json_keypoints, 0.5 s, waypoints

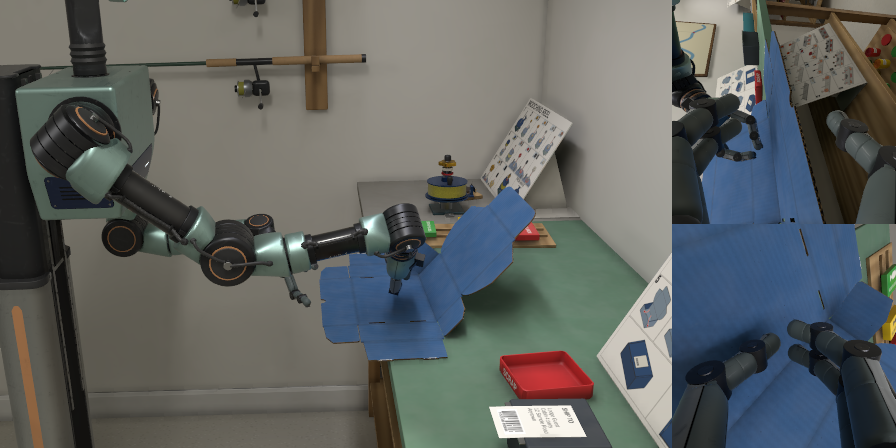R 641 -13 51, 6 70 -71, 34 65 68, 5, tips 0 -12 146, 12 11 147, -12 11 147. L 448 45 23, 46 -87 -21, -10 18 -98, 73, tips 0 46 146, 12 -44 147, -12 -44 147. Base. Camera 457 -1492 664, 3 95 -31, 100 -4 -2
{"right": {"points": [633.4, -97.5, 136.0, 636.4, -21.2, 42.5, 645.1, -4.7, 59.7], "thumb": [0.0, -11.7, 145.7], "index": [11.5, 10.9, 146.8], "middle": [-11.5, 10.6, 146.6]}, "left": {"points": [393.0, 149.2, 48.2, 443.0, 54.0, -22.4, 452.3, 36.9, 68.4], "thumb": [0.0, 45.5, 145.9], "index": [11.5, -44.4, 146.6], "middle": [-11.5, -44.4, 146.6]}, "base": [0.0, 0.0, 0.000]}

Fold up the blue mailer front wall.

{"right": {"points": [634.7, -105.4, 94.2, 638.8, -29.4, 0.6, 647.4, -12.8, 17.9], "thumb": [0.0, -12.1, 145.5], "index": [11.5, 11.5, 146.6], "middle": [-11.5, 10.9, 146.7]}, "left": {"points": [392.7, 149.0, 48.0, 442.7, 53.8, -22.5, 452.0, 36.7, 68.0], "thumb": [0.0, 45.3, 145.9], "index": [11.5, -44.9, 146.7], "middle": [-11.5, -44.9, 146.7]}, "base": [0.1, 0.1, 0.000]}
